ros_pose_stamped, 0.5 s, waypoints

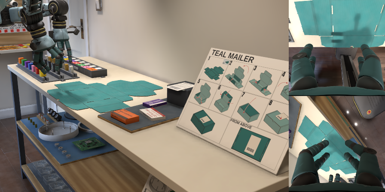R 373 52 979, 27 -8 -96, -76 59 -26, 38, tips 19 -27 131, 19 27 130, -19 27 130, -19 -27 130. L 458 215 989, -1 1 -100, 5 -100 -1, 112, tips 19 66 131, 19 -66 131, -19 -66 131, -19 66 131. Base. Camera 19 -1390 1275, 46 85 -28, 88 -48 -1
right_pose: {position: {x: 0.3728, y: 0.0519, z: 0.9792}, orientation: {x: -0.440, y: 0.887, z: -0.097, w: 0.103}}
right_gripper: {position: 0.0379}
right_thumb: {thumb_x: 0.0186, thumb_y: -0.0267, thumb_z: 0.1308}
right_index: {index_x: 0.0186, index_y: 0.0274, index_z: 0.1304}
right_middle: {middle_x: -0.0186, middle_y: 0.0274, middle_z: 0.1304}
right_ring: {ring_x: -0.0186, ring_y: -0.0274, ring_z: 0.1304}
left_pose: {position: {x: 0.4578, y: 0.2153, z: 0.9886}, orientation: {x: -1.000, y: -0.027, z: 0.004, w: 0.003}}
left_gripper: {position: 0.1117}
left_thumb: {thumb_x: 0.0186, thumb_y: 0.0661, thumb_z: 0.1310}
left_index: {index_x: 0.0186, index_y: -0.0661, index_z: 0.1310}
left_middle: {middle_x: -0.0186, middle_y: -0.0661, middle_z: 0.1310}
left_ring: {ring_x: -0.0186, ring_y: 0.0661, ring_z: 0.1310}
base: {forward: 0.0000, left: 0.0000, turn_left: 0.000}

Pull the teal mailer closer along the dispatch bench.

right_pose: {position: {x: 0.3246, y: 0.0496, z: 0.9222}, orientation: {x: -0.611, y: 0.768, z: -0.131, w: 0.140}}
right_gripper: {position: 0.0398}
right_thumb: {thumb_x: 0.0186, thumb_y: -0.0279, thumb_z: 0.1312}
right_index: {index_x: 0.0186, index_y: 0.0282, index_z: 0.1313}
right_middle: {middle_x: -0.0186, middle_y: 0.0282, middle_z: 0.1313}
right_ring: {ring_x: -0.0186, ring_y: -0.0282, ring_z: 0.1313}
left_pose: {position: {x: 0.5128, y: 0.1340, z: 0.9249}, orientation: {x: -0.999, y: -0.037, z: 0.001, w: 0.000}}
base: {forward: 0.0000, left: -0.0001, turn_left: 0.000}
